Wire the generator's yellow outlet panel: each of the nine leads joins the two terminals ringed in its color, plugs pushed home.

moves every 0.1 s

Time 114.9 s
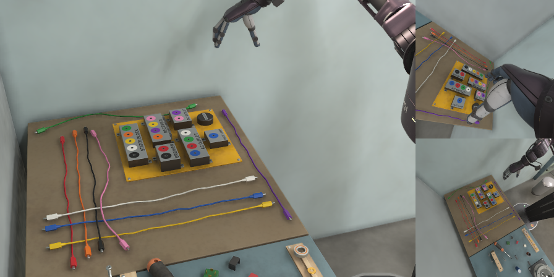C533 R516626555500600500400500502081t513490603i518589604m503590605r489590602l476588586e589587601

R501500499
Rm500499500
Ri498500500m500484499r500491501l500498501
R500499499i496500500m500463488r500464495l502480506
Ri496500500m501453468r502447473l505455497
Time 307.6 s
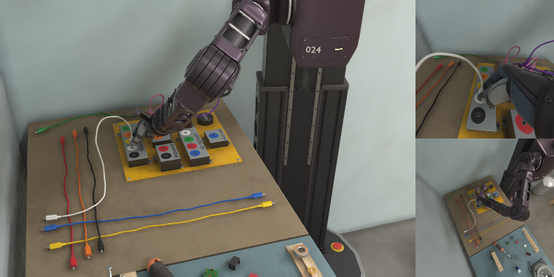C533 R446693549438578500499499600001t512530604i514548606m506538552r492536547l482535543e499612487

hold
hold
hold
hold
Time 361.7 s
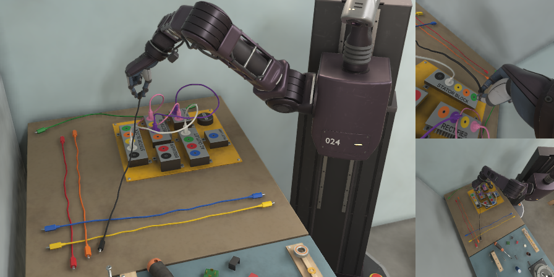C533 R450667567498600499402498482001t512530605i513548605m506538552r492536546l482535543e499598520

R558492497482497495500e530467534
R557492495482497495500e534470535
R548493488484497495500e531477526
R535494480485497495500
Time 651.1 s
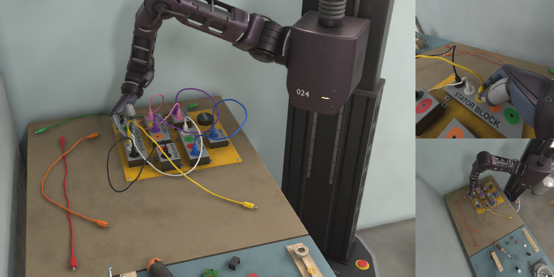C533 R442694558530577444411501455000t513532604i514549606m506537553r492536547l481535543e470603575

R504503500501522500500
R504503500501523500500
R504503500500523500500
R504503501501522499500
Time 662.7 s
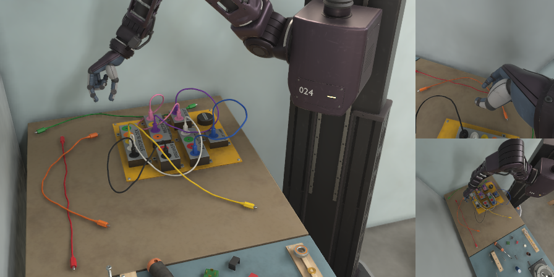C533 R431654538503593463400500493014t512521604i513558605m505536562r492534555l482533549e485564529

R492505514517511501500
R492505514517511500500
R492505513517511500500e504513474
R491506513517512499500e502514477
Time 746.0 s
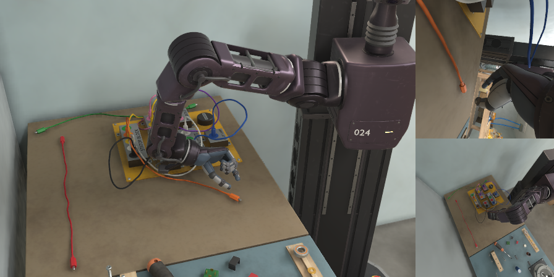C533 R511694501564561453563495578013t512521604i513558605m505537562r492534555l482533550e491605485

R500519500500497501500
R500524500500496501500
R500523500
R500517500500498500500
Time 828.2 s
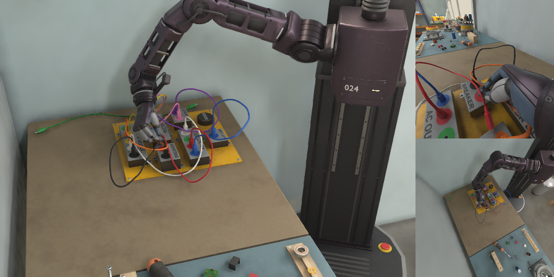C533 R465692544556577468448502414000t508543600i516533600m505537559r492534553l482533547e493608579

R500499499499500501500i497516505m500500504r500500502l500499503
R500499499i497515505
R500499499t505495502i498510503
R500499499r500499501
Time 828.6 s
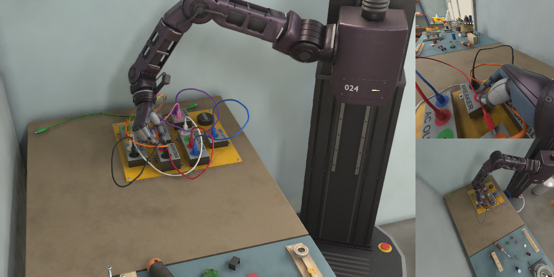C533 R465692543555577468448501414002t512529605i513550606m505537563r492534555l482532550e493608579

R500500499t501500500i499504501
R500500499
R500499499
R500499499499500500500i500501500
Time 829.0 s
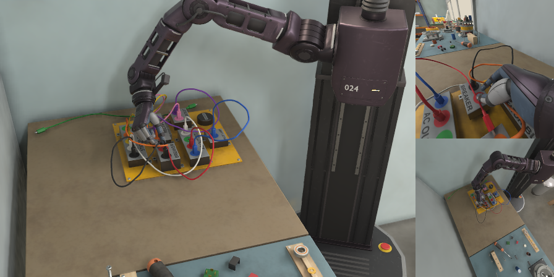C533 R465692543555577468448501414003t513529604i513552606m505537563r492533556l482532550e493608579

R500499499
Ri500500499
R500499499
hold
Ri500501500
hold
Ri500500501
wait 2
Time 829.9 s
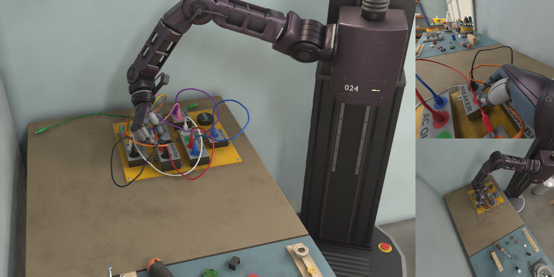C533 R464691543555577467448500414002t513529604i513550606m505537563r492533556l482532550e493609579

R500497500t500495500i499506500
R500493500
R501487500i499507499
R502482499
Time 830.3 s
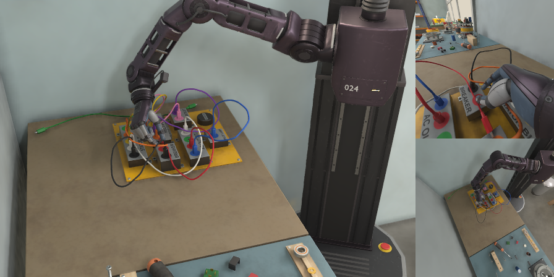C533 R464690543555577467448500414007t513525604i513554605m505537563r492533556l482532550e494607579

R501480499
R501481499
R501484500
R501488500i500500501
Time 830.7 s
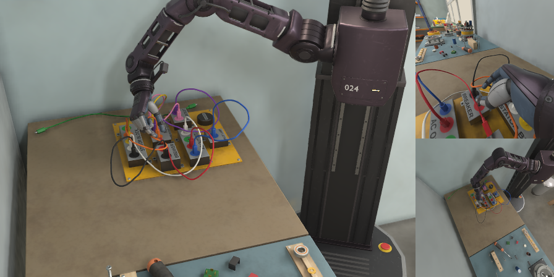C533 R464682543555577467448500415010t513525604i512557605m505537563r492533556l482532550e496602577

hold
Ri500499501
hold
Ri500499500
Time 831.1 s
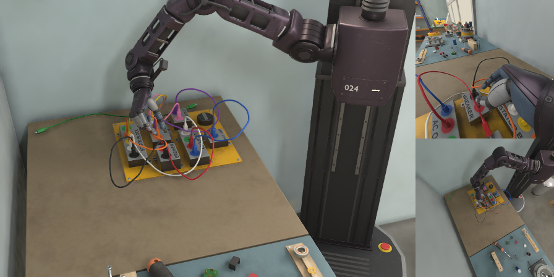C533 R464681543555577467448500414009t513524604i513556606m505537563r492533556l482532550e496601577

hold
R501499500500501501500t500497500i499503500
R502499500501501502500
R502499501503503505500t500497500i499504500
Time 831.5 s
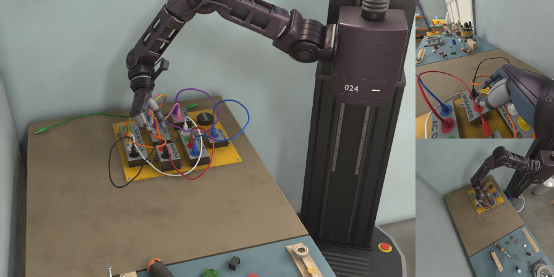C533 R464681543553578467447500415012t513522604i512557606m505537563r492533556l482532550e497601577

R502499503505506508500e508487490
R503498504507508510500i500502499e512483483
R504499505508509512500i500500499e515481477
R503499504509510513500i500499500e516481479
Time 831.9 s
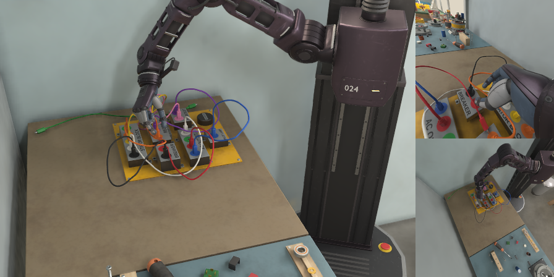C533 R464681544541586469440500420014t513521604i512559605m505537563r492533556l482532550e501594571

R503499505510511514500e516482480
R503499505511511513500i500499500e517484477
R504499505511511513500e517486476
R503499505511510513500e516488478
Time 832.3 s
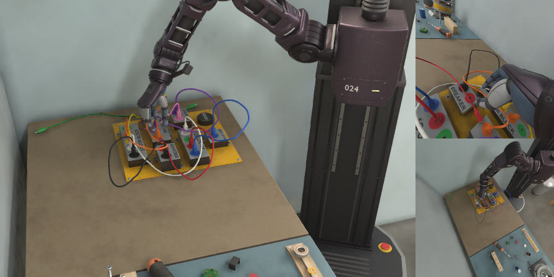C533 R464681547518596478428498431014t513521604i512558605m505537563r492533556l482532550e508587563

R503499505511510513500
R503500505512511512500
R504500504512511511500
R504500504512511511500
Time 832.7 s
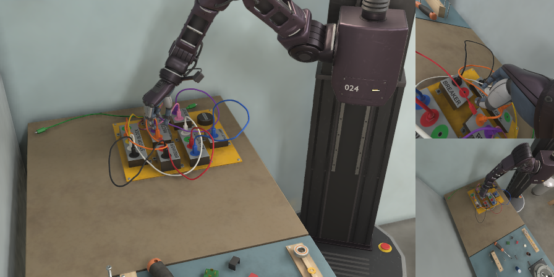C533 R465681549501600492419496442014t513521604i512558605m505537563r492533556l482532550e515584553

R503500504512510511500
R503500504513511511500
R503500504513511510500
R502501504514511510500
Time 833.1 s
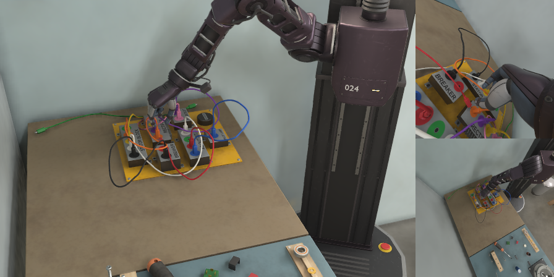C533 R465681551488599508413494451014t513521604i512558605m505537563r492533556l482532550e523587537

R502502503514510510500e524523459
R502506502514511510500
R502511502513511510500
R502516501513511509500
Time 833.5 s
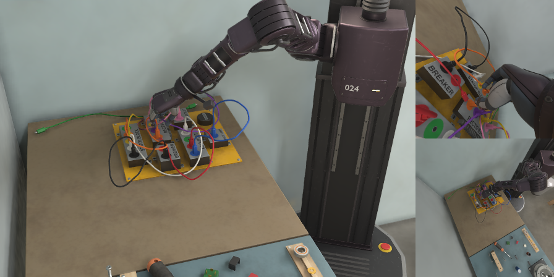C533 R465684553477592531407489464014t513521604i512558605m505537563r492533556l482532550e533599520

R501520499512510509500
R501519499509508508500e520545474
R502514499506505505500
R501507500503503503500
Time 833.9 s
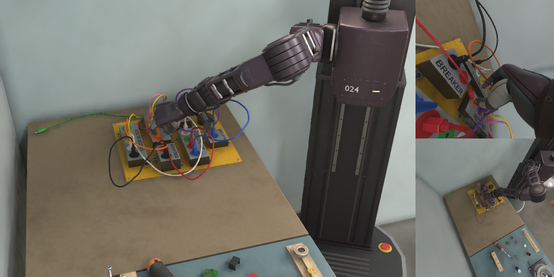C533 R465690553473586543405485472014t513521604i512558605m505537563r492533556l482532550e540616510

hold
hold
hold
hold
hold
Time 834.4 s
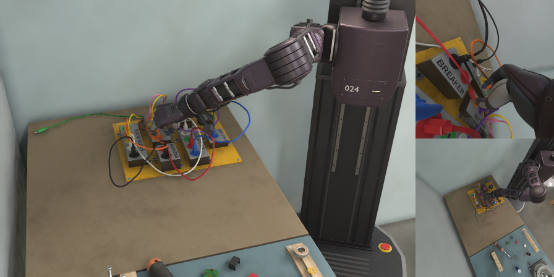C533 R465691553473586544405484472014t513521604i512558605m505537563r492533556l482532550e541618509

R501498501
hold
hold
hold
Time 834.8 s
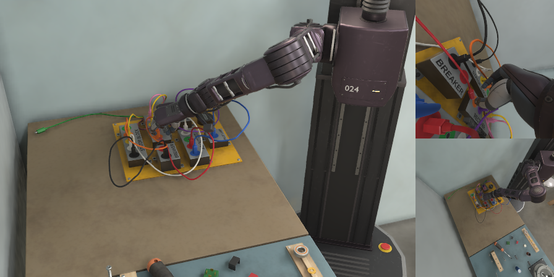C533 R465690553473586544405484472014t513521604i512558605m505537563r492533556l482532550e541617509

hold
R501503501
R501508501501500500500t500507499i501494499m500500499r500500499
R501513501t500502500i500498500r500501500
R501515500t501508498i501493498r500500499
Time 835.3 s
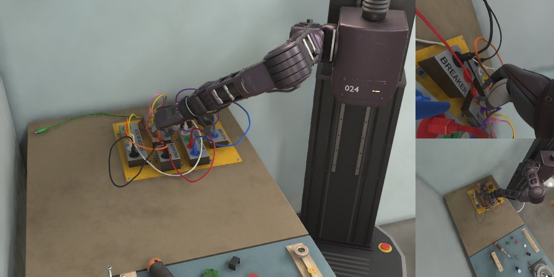C533 R465693554473585545405485472008t513525604i513555605m505537562r492534555l482532550e541621508

R501512500t500498500i500502500r500500501
R500507500t501505499i501495499r500500499
Rt501510497i502490497m500500497r500500498l500500498
Rt501513496i502488496l501500498
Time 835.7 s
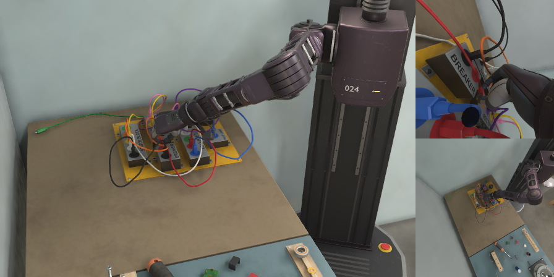C533 R465697553473585545405484472003t513528603i514551604m505537561r492534554l482532549e541625508

Rt499494502i498505502m500500501r500500501l500500501
Rt499492502i498507502m500500502l500500501
Rt499492502i498507502l500500501
R501500501t500497500i500502500m500500501
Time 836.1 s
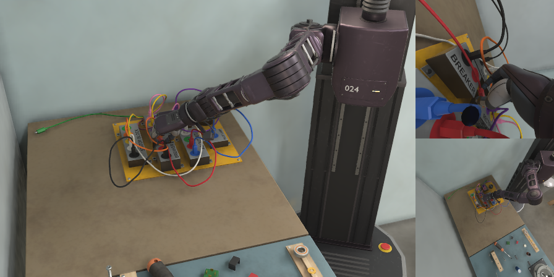C533 R465697553473585545405485472010t512523605i513555605m505537561r492534555l482532549e541625508

Rt501500500m500500501l500500501
Rt500501500i500499500
Rt500501500
Rt500497500i500503500
R501499500500500499500
hold
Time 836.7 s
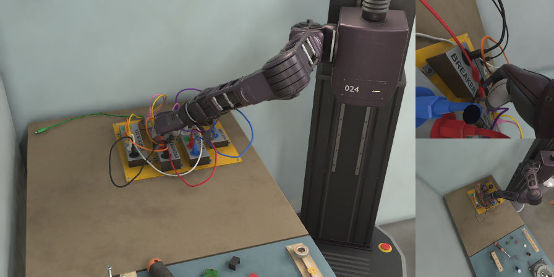C533 R465697554473585545405485472014t513520605i513558605m505537562r492534555l482532550e540624508

R501499500501499497500
R501499500503498495500
R500499500504496491500
R500499500506495488500
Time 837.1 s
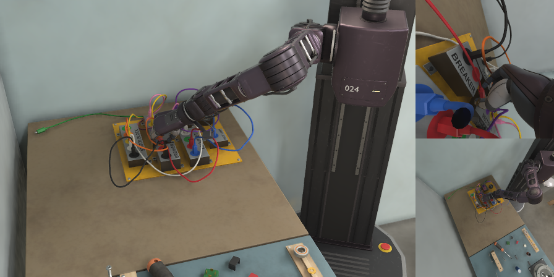C533 R465697554478586547405492470016t512519605i513559605m505537562r492534555l482532550e538620509

R499499499506494486500
R499499499506494486500
R500499500505495489500
R500500500503497493500
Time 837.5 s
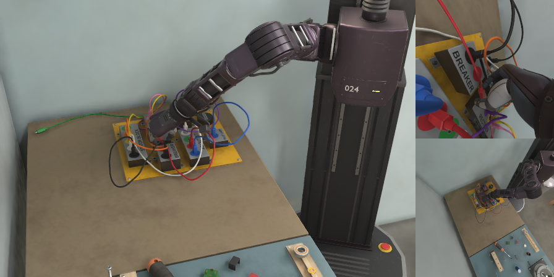C533 R465697553488585552407510463016t512519605i513559605m505537562r492534555l482532550e531610516

R501499500502499496500
R501499500
hold
hold
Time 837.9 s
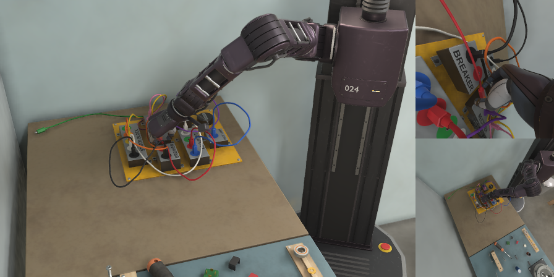C533 R465697553492584554409515462016t512519605i513559605m505537562r492534555l482532550e529608518

hold
hold
R501500500
hold
R501500500
